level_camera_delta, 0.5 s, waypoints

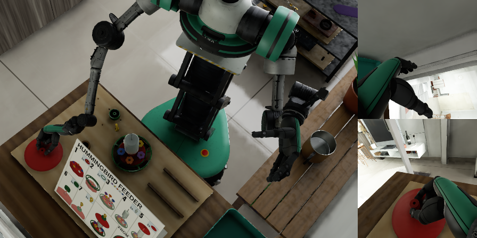R -375 1576 616, -40 64 -66, -85 0 52, 8, tips 15 30 124, 15 64 125, 6 43 74, -10 40 66, -22 39 59. L 313 955 378, -87 -10 -48, -43 -31 85, 96, tips 15 12 123, 21 -106 124, 4 -106 125, -13 -107 122, -28 -104 102. Base. Camera 1628, 9 89 44, 100 -10 0

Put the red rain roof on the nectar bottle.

R502473504502501499492t502520493i503480493m500500495r500500495l501501496 L500500500
